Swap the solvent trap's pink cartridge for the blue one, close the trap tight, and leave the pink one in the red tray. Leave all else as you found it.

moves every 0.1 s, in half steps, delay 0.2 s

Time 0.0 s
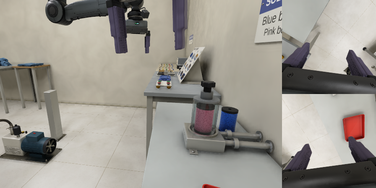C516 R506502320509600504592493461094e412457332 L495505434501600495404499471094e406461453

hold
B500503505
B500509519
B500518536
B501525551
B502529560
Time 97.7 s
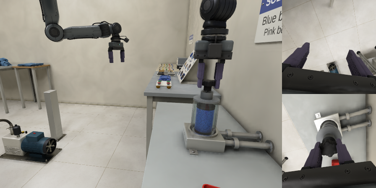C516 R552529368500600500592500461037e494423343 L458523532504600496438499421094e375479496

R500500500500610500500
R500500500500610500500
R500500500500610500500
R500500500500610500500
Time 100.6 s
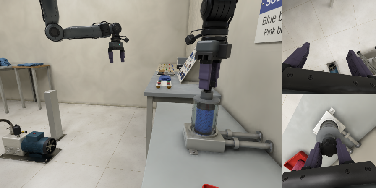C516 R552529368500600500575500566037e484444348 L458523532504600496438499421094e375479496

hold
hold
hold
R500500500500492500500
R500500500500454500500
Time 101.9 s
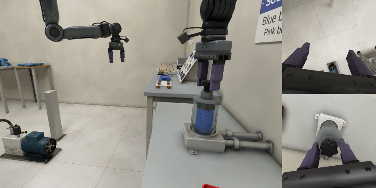C516 R552529368500600500453500588049e487438345 L458523532504600496438499421094e375479496

R500500500500394500500
R500500500500394500500
R500498500502394499500
R500500500500394500500
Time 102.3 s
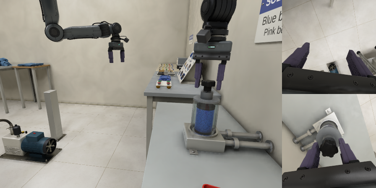C516 R552529368500600500404500527049e489434344 L458523532504600496438499421094e375479496

R500500500500394500500
R500500500500394500500
R500500500500396500500
R500500500500396500500
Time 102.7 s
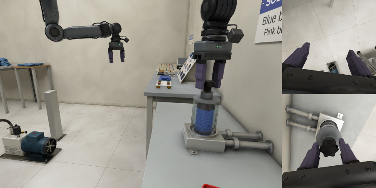C516 R552529368500600500414500449049e490431343 L459523532504600496438499421094e375479496

R500500500502394499500
R500498500502394499500
R500500500500394500500
R501500502500394500500
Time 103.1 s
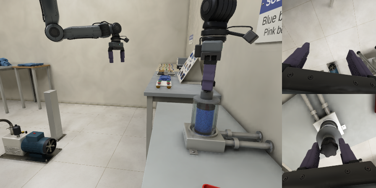C516 R552529368500600500476500403049e492428343 L458523532504600496438499421094e375479496

R500500500500394500500
R499500498500394500500
R500500500500394500500
R500500500500394500500
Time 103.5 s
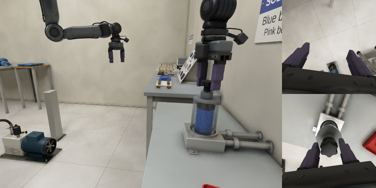C516 R552529368500600500553500416049e493425343 L458523532504600496438499421094e375479496

R500500500500402500471
R500500500500440500500
R500500500500478500500
hold
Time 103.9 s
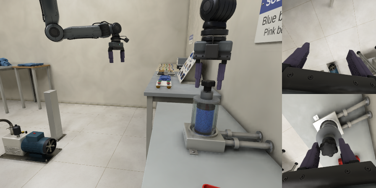C516 R552529368500600500594500466049e494423343 L458523532504600496438499421094e375479496

hold
hold
R500500500500506500500
R500500500500544500500
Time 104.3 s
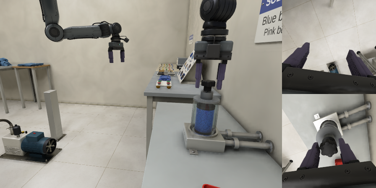C516 R552529368500600500595500468048e494423343 L458523532504600496438499421094e375479496

R500500500500586500500
R500500500500604500500
R500500500500606500500
R500500500500606500500
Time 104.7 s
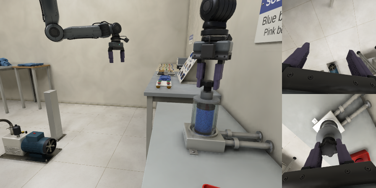C516 R552529368500600500565500424037e493425343 L458523532504600496438499421094e375479496

R502500499500606500500
R502500499500606500500
R502500499500606500500
R502500499500606500500
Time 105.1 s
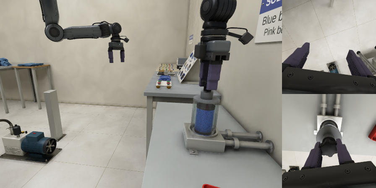C516 R552529368500600500491500400037e492428343 L458523532504600496438499421094e375479496

R502500499500606500500
R502500499500606500500
R501500498500608500500
R501500498500606500500e496508501
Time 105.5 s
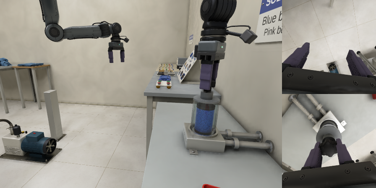C516 R552529368500600500422500437037e490431343 L458523532504600496438499421094e375479496

R501500498498606501500
R499500498498606501500
R499500498500606500500
R499500498500608500500
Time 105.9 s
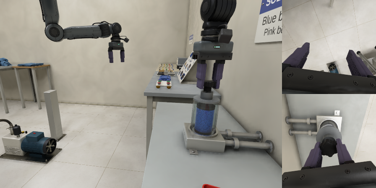C516 R552529368500600500401500513037e489433344 L458523532504600496438499421094e375479496

R499500498498608501500
R499500498500606500500
R499500498500606500500
R499500498500606500500
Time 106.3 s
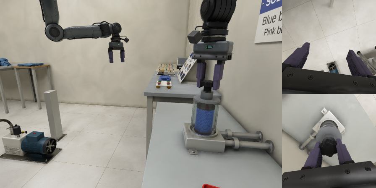C516 R552529368500600500441500581037e487437344 L459523532504600496438499421094e375479496

R499500498501606502500
R499500498501606502500
R500500500500606500500
R500500500500606500500
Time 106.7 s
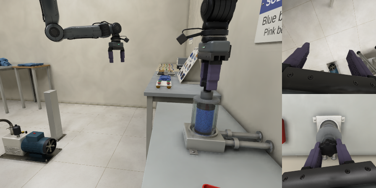C516 R553529368500600500517500599037e486440346 L458523532504600496438499421094e375479496

R500500500500598500500
R500500500501562502500
hold
hold
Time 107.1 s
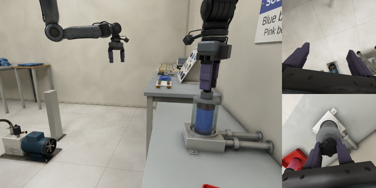C516 R552529368500600500574500567037e484443348 L458523532504600496438499421094e375479496

R500500500500500500500
hold
hold
R500500500500500500512
R500500500500498500500
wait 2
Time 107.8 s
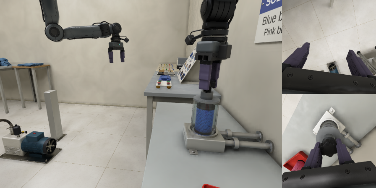C516 R552529368500600500575500566037e484443347 L458523532504600496438499421094e375479496

hold
R500500500500492500500
R500500500500456500500
R500500500500416500500
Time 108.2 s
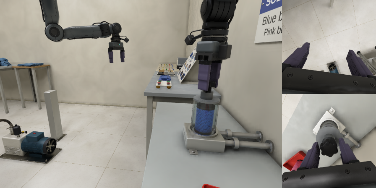C516 R552529368500600500573500568049e484443347 L458523532504600496438499421094e375479496

R500500500500398500500
R500500500500396500500
R500500500500394500500
R500500500500394500500
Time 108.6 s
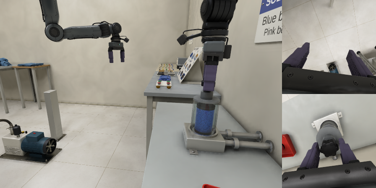C516 R552529368500600500512500599049e486440346 L458523532504600496438499421094e375479496

R500500500500394500500
R500498500500394500500
R500498500500394500500
R500500500500394500500
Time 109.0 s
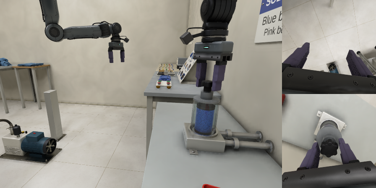C516 R552529368500600500436500577049e488437344 L458523532504600496438499421094e375479496

R500500500500394500500
R500500500500394500500
R500500500500394500500
R500500500500394500500
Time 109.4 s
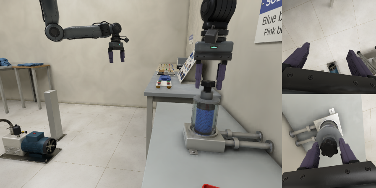C516 R552529368500600500400500508049e489433344 L458523532504600496438499421094e375479496

R500500500500394500500
R500500500500394500500
R500500500500396500500
R500500500500396500500
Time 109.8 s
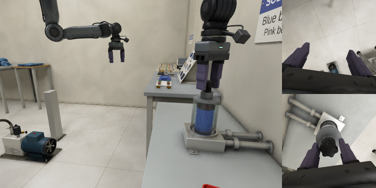C516 R552529368500600500426500433049e491430343 L458523532504600496438499421094e375479496

R500500500500394500500
R500500500500394500500
R500500500500394500500
R500498500502394499500
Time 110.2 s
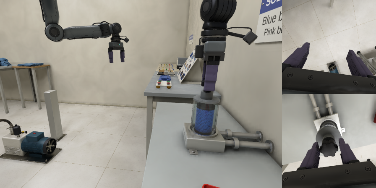C516 R552530368500600500496500400049e492427343 L458523532504600496438499421094e375479496

R500500500502394499500
R500500500500394500500
R500500500500394500500
R500500500500402500471
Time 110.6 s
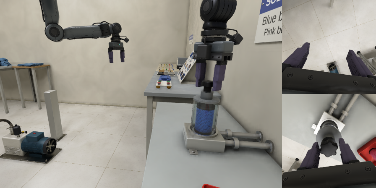C516 R552529368500600500569500428049e493424343 L458523532504600496438499421094e375479496

R500500500500438500500
R501500502500476500500
hold
hold
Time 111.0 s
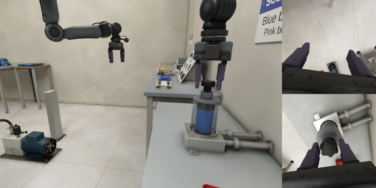C516 R552529368500600500595500468038e494423343 L458523532504600496438499421094e375479496

hold
R500500500500508500500
R500500500500546500500
R500500500500586500500
